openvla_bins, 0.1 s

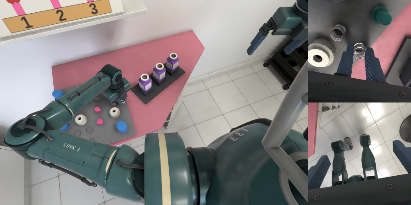R 358 -163 469, -1 44 90, 100 -3 3, 110. L -158 -13 748, 0 44 90, 74 -61 30, 20. Base. Camera 705, 1 -44 -90

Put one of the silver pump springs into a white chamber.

128 128 128 128 128 128 255 129 123 120 128 128 128 35 128 128 128
